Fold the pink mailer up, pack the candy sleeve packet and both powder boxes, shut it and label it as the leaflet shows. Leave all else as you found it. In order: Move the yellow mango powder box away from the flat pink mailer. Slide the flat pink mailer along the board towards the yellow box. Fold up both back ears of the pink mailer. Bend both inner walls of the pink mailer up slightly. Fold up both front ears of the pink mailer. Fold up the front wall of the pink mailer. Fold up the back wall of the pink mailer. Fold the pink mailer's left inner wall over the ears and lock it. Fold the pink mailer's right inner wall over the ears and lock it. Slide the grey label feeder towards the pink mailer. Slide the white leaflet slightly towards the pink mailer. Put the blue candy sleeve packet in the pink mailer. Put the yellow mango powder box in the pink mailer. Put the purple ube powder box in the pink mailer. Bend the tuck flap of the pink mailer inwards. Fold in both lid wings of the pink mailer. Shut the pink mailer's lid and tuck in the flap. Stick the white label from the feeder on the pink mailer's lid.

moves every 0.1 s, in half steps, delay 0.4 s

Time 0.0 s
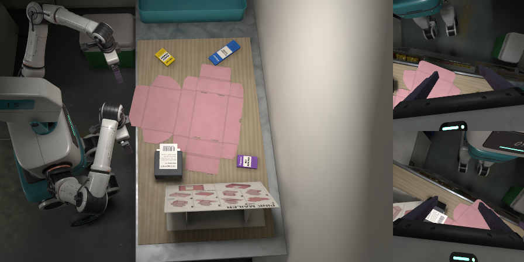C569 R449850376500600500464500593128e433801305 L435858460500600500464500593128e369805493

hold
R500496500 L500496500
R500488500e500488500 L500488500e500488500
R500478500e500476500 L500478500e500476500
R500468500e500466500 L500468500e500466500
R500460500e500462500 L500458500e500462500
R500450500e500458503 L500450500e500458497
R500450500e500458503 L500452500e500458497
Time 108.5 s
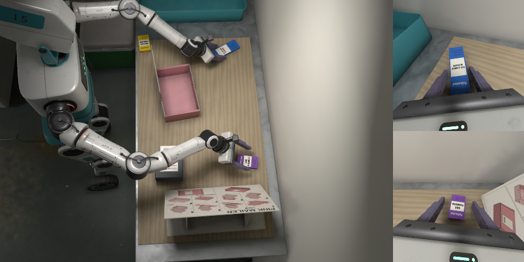C569 R581885362570571489485500401086e467821339 L558896505561571536551500414068e454817508

L500500500500500500497
hold
L500500500500500500497
hold
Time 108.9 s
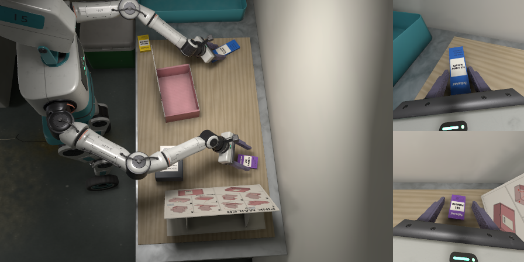C569 R581885362570571489485500401086e467821339 L558896505561571536551500414062e454817508

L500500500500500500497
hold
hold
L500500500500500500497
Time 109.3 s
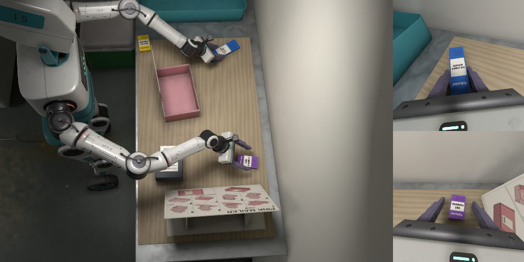C569 R581885362570571489485500401086e467821339 L558896505561571536551500414054e454817508

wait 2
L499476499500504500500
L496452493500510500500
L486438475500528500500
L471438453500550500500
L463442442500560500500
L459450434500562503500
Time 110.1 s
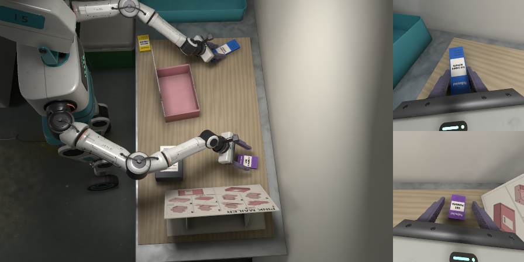C569 R581885362570571489485500401086e467821339 L558892505562571535549500413053e454815509

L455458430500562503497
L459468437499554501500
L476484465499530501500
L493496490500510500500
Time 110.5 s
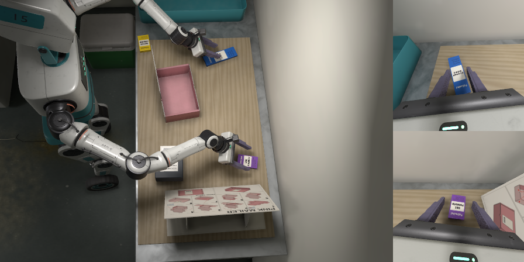C569 R581885362570571489485500401086e467821339 L551879495570571511515500401051e449801524

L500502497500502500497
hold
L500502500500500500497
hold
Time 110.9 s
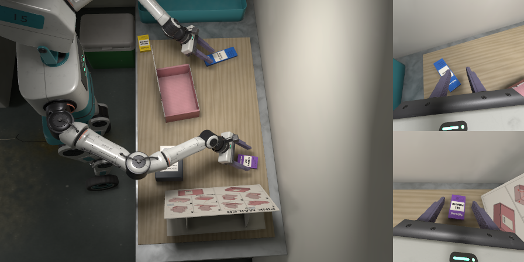C569 R581885362570571489485500401086e467821339 L545873485570571489485500401048e443795533

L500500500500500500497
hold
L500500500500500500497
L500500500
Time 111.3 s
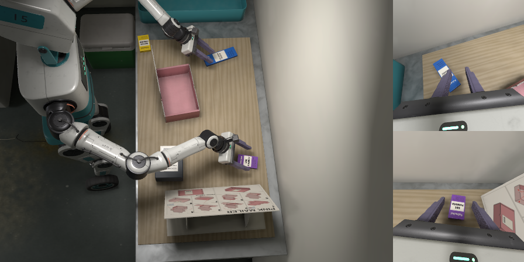C569 R581885362570571489485500401086e467821339 L545874484570571489484500401042e443795533

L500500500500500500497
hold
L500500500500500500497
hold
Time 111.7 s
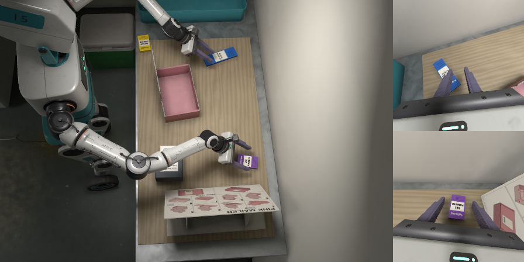C569 R581885362570571489485500401086e467821339 L545874484570571489484500401036e443795533

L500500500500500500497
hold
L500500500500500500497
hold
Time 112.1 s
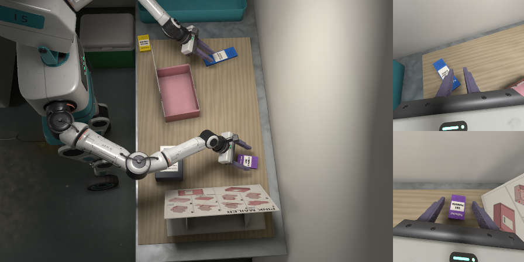C569 R581885362570571489485500401086e467821339 L545874484570571489484500401030e443795533

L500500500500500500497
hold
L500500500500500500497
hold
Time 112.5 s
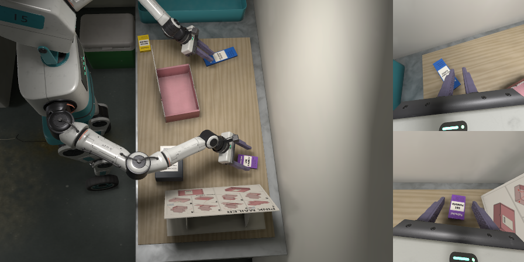C569 R581885362570571489485500401086e467821339 L545874484570571489484500401024e443795533

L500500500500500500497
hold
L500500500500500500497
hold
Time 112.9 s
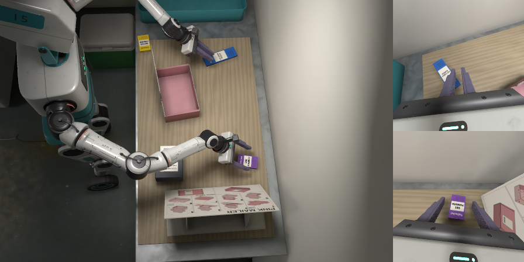C569 R581885362570571489485500401086e467821339 L545874484570571489484500401018e443795533

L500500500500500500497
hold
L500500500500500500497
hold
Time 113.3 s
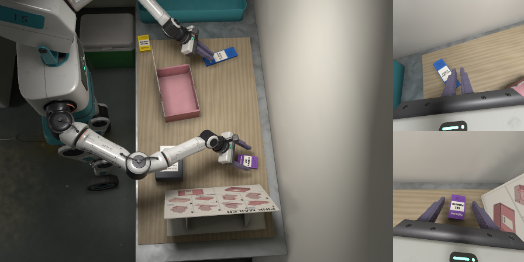C569 R581885362570571489485500401086e467821339 L545874484570571489484500401012e443795533

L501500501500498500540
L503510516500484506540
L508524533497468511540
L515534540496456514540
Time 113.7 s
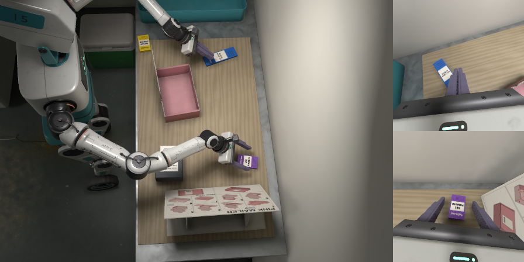C569 R581885362570571489485500401086e467821339 L545874484570571489484500401002e443795533

L518536538498454513540
L521536535501454510540
L524534532503454506526
L517522519503468503500
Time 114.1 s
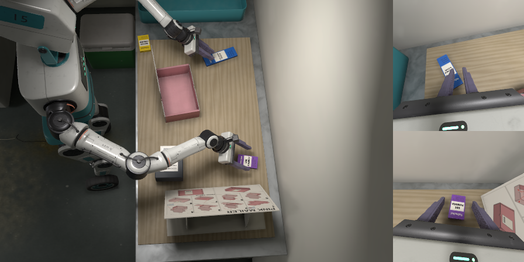C569 R581885362570571489485500401086e467821339 L546877489567575499501498400036e444797531

L507508507
hold
hold
hold
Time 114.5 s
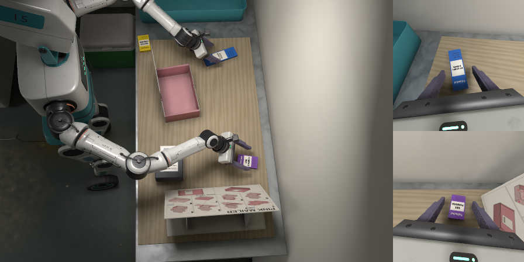C569 R581885362570571489485500401086e467821339 L551885496558579520534500406085e451803519

hold
hold
hold
hold
L504524502500500500497
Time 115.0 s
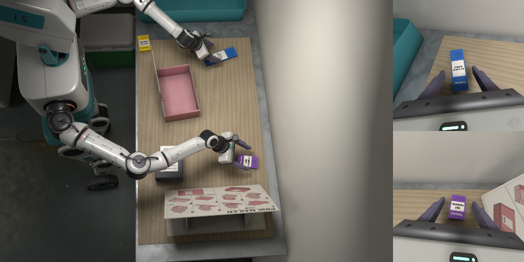C569 R581885362570571489485500401086e467821339 L551885497557579522536500407085e452805517

L508548503
L508554503
L507540502e505522487
L501522501
L500506500500500500497
hold
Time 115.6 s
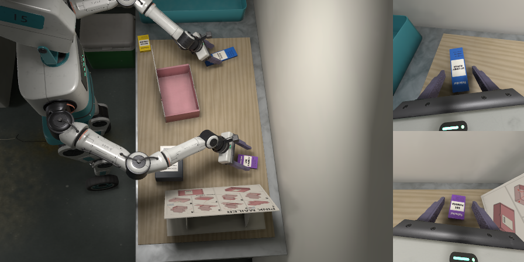C569 R581885362570571489485500401086e467821339 L552890497557579522536500407085e452808515

L500500500500500500497
hold
L500500500500500500497
hold
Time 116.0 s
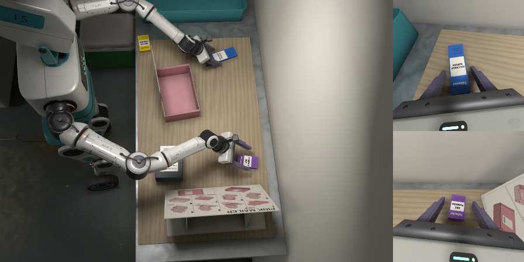C569 R581885362570571489485500401086e467821339 L553896498557579522536500407079e453812514

L500500500500500500497
hold
L500500500500500500497
hold
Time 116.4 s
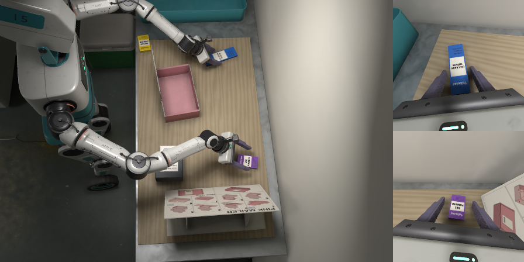C569 R581885362570571489485500401086e467821339 L553896498557579522536500407073e453812514

L500500500500500500497
hold
L500500500500500500497
hold
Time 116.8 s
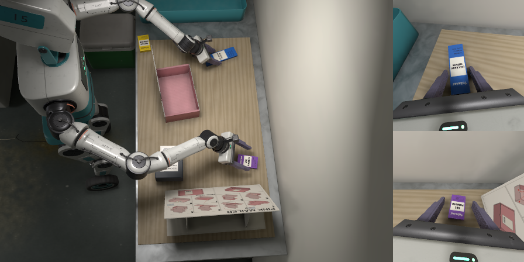C569 R581885362570571489485500401086e467821339 L553896498557579522536500407067e453812514

L500500500500500500497
hold
L500500500500500500497
hold
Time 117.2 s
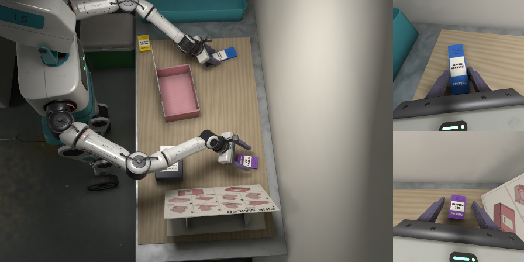C569 R581885362570571489485500401086e467821339 L553896498557579522536500407061e453812514

L500500500500500500497
hold
hold
hold
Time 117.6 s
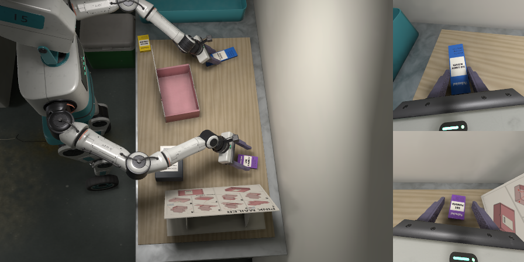C569 R581885362570571489485500401086e467821339 L553896498557579522536500407055e453812514

L499474496500504500500
L495450491500512500500
L484434477500532500500
L471432456499550501500
L463436444499560501500
L459444437500564500500
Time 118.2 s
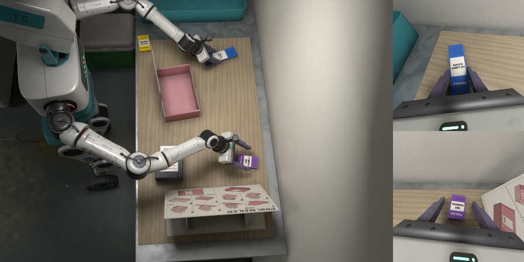C569 R581885362570571489485500401086e467821339 L553892497558579521534500406054e453810514

L454452431500564500500e471472545
L448458428499562501500
L443466428499562501500
L438476429499564501500
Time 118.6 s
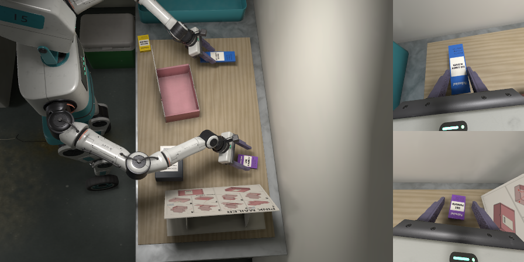C569 R581885362570571489485500401086e467821339 L546878487561579498497500400054e447800527

L433488429499564501500
L430496429500564500500
L427506431500564500500
L422514435499564501500
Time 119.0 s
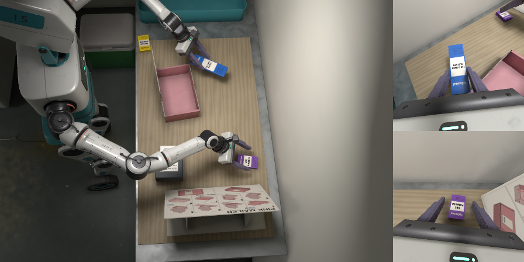C569 R581885362570571489485500401086e467821339 L534870472554579471452500412054e441796535

L421522442497562500500
L426532448499558499500
L446552465499542499500
L471570480500524500500
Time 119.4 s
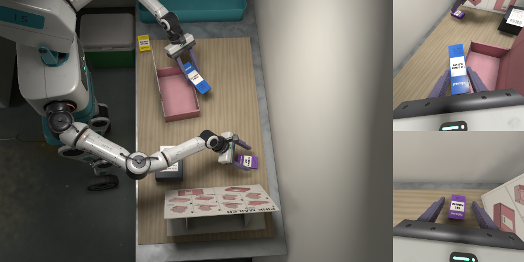C569 R581885362570571489485500401086e467821339 L519870457534579449417500445054e440803539

L489580494
L499580499e505538487
L500562500e500526494
L500538500500500500516e502520493
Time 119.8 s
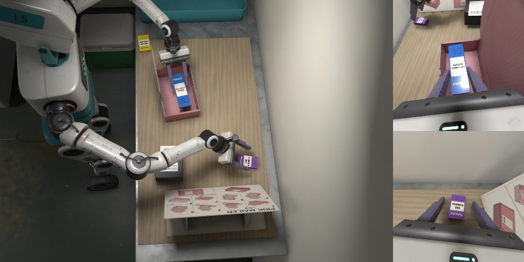C569 R581885362570571489485500401086e467821339 L505879447514579440402500478054e441812538

L500518500e497508500
hold
hold
L501500501
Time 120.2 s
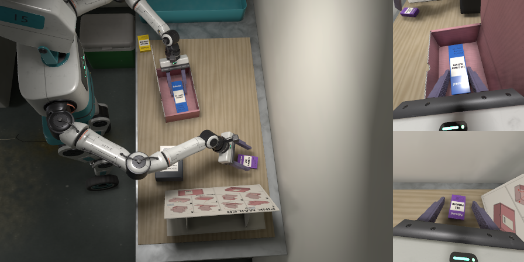C569 R581886362570571489485500401086e467821339 L505894447512579440402500480054e442821536

hold
hold
hold
L500458500
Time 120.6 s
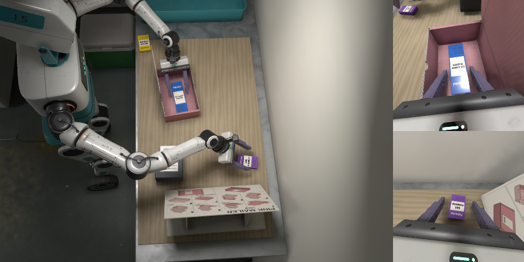C569 R581885362570571489485500401086e467821339 L505895447512579440402500480070e442822536

L500416500
L500398500
L498406507500500500516
L500428548504500502500
L500450592507502502500
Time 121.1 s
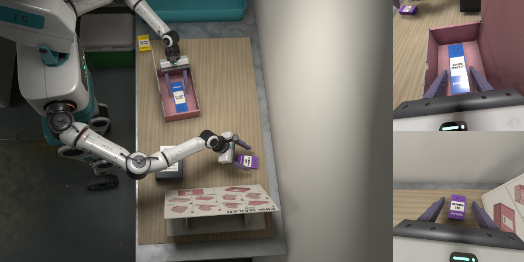C569 R581885362570571489485500401086e467821339 L505892447512579440402500481070e442820536

L493474617510502502500e457476550
L484490622510502502500
L472502620511502503500
L462512618513502502500
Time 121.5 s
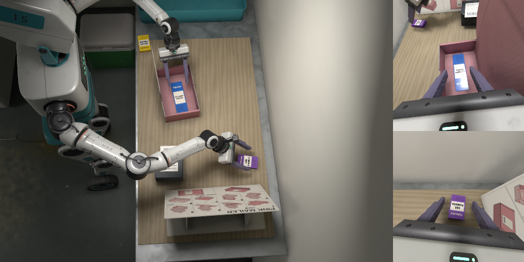C569 R581885362570571489485500401086e467821339 L505872451512580441402500480070e440810540

L449522614513502502500
L438528605511502503500e431500549
L429532597511502503500e426500546
L421536588511502503500e416504544
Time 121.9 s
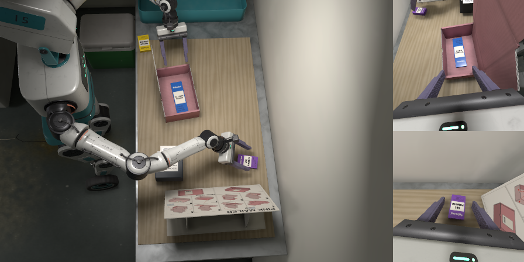C569 R581885362570571489485500401086e467822339 L501869477510584447402500481086e429807551

L411540578511502503500e412510540
L405540568511502503500e411510532
L408536556511502503500e417508524
L422532542508500503500
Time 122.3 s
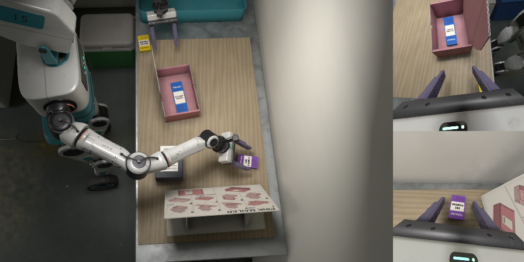C569 R581885362570571489485500401086e467821339 L488874500509588454402501483086e414807562

L452518522
hold
hold
hold
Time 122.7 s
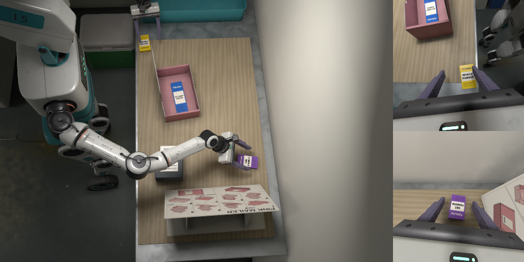C569 R581885362570571489485500401086e467821339 L468883516507592461401501484086e394810570

L501528499501500501497
L502554496
L500556494
L502540496
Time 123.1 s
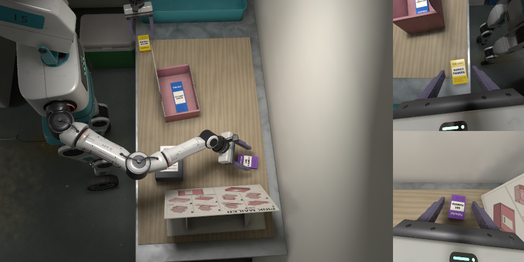C569 R581885362570571489485500401086e467821339 L462885518506593463401500483086e388810571

L501522499500500497497
hold
L499500501500500500497
hold
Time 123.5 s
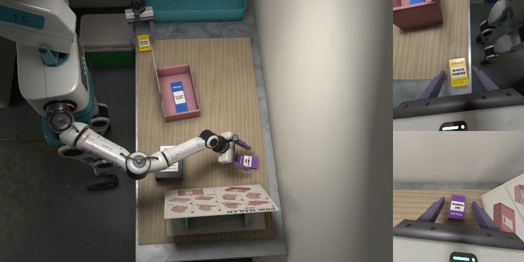C569 R581885362570571489485500401086e467821339 L462894518505593463401499484083e391812570

L500500500500500500497
hold
L500500500500500500497
hold
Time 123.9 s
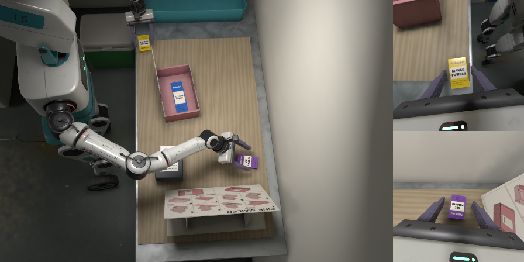C569 R581885362570571489485500401086e467821339 L462897517506593463401500484077e391813570

L500500500500500500497
hold
L500500500500500500497
hold
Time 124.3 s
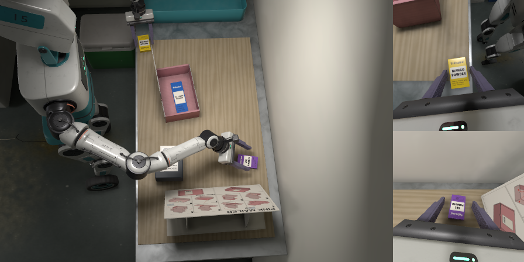C569 R581885362570571489485500401086e467821339 L462897517506593463401500484071e391813570

L500500500500500500497
hold
L500500500500500500497
hold
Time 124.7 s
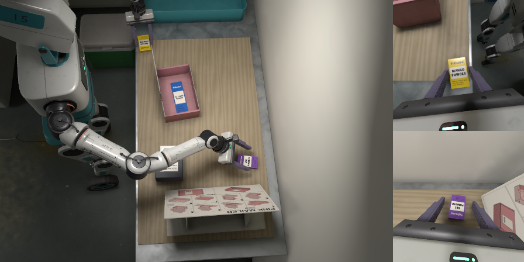C569 R581885362570571489485500401086e467821339 L462897517506593463401500484065e391813570

L500500500500500500497
hold
L500500500500500500497
hold
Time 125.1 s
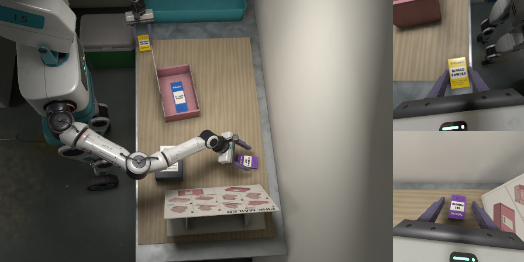C569 R581885362570571489485500401086e467821339 L462897517506593463401500484059e391813570

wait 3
L504476499
L515452492
L545440472
L575442451499500501500e576476480
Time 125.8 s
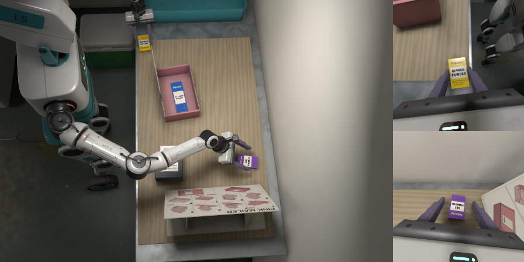C569 R581885362570571489485500401086e467821339 L462897517506593463401500484054e391813570

L588446436
L584450429
L577452422499498499500
L574456414
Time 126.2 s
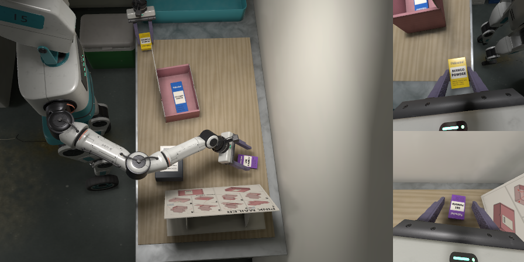C569 R581885362570571489485500401086e467821339 L466888515506593463401500484054e395811570

L568464408
L561470401e580482436
L553476395e574482430
L546482390e566484427
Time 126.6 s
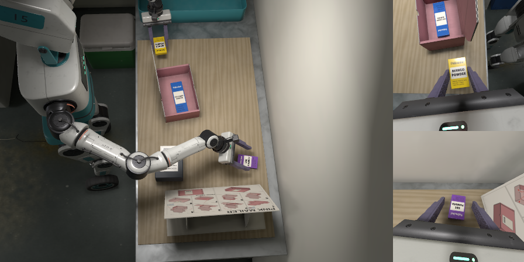C569 R581885362570571489485500401086e467821339 L485877500506592462401499483054e415807562

L537494389e559492425
L531500385e553496422
L520512385501498499500
L511526390
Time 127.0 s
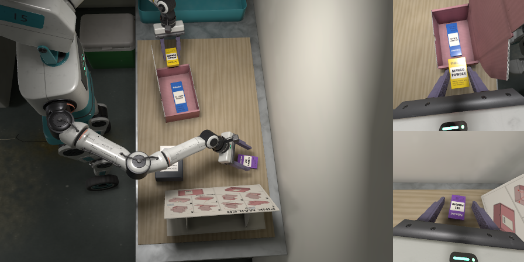C569 R581885362570571489485500401086e467821339 L498870478506592462401499483054e433803547

L501548418
L497566449
L497576479
L499578496
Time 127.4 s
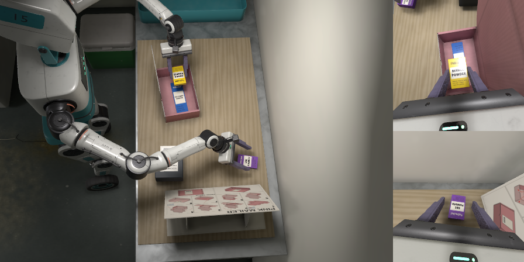C569 R581885362570571489485500401086e467821339 L505870453506593463402499482054e446802529

L501560501
L500538503500500500515
L499516501
L500504500
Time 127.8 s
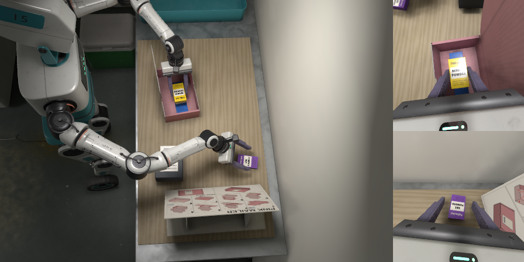C569 R581885362570571489485500401086e467821339 L505884440506593463402500482054e451808520

hold
hold
hold
hold
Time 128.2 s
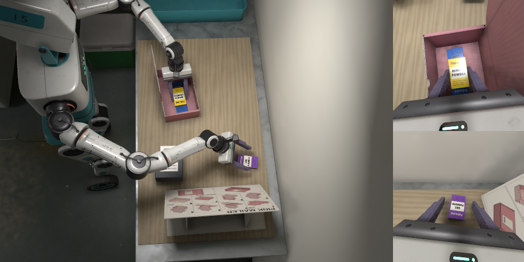C569 R581885362570571489485500401086e467821339 L505893441506593463402500482054e451813519

hold
R504516499 L500456500
R510532499500500500478 L500412500500498500497
R510536499 L500402506497490503500e495440510
R509530498 L499418511495480507500e489452518
R506528500 L500438521492466515500
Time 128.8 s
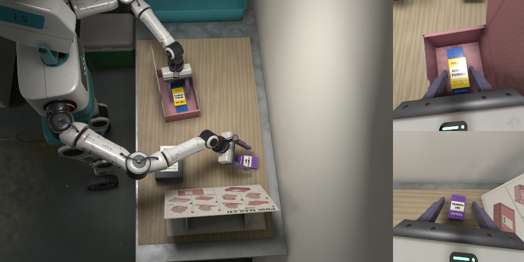C569 R581886362570571489485500401086e467821339 L505892441506593463402499482069e451813519

R504524499 L501454528488452522497
R501516499 L500466535486446523500
L500466535486444523497
L498468537486444526500
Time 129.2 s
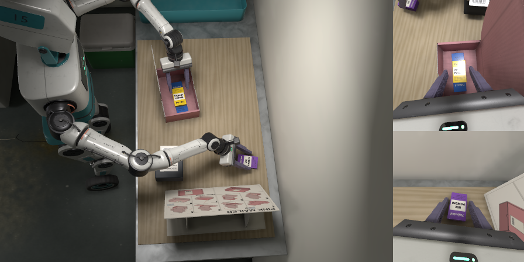C569 R583893362570571489485500401064e469825343 L505872442508592461404496471066e449803522

L497470538485446528497
L494472541485448528500
L492474542486448529497
L492476542484448530500e471484534
